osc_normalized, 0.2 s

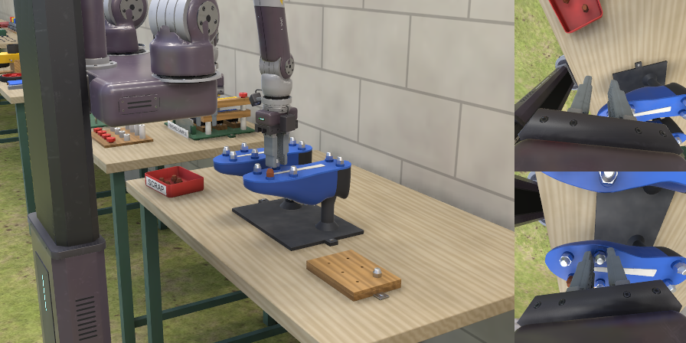R 342 -45 191, 0 0 -100, 96 27 0, 25. L 297 242 234, -1 -1 -100, 90 -44 0, 30. Base. Camera -439 -1363 641, 46 84 -30, 87 -49 -1

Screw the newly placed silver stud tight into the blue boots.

[-0.003, 0.001, 0.002, 0.001, 0.000, 0.696, 0.47, 0.000, 0.000, 0.000, 0.000, 0.000, 0.000, 0.37, 0.000, 0.000, 0.000]
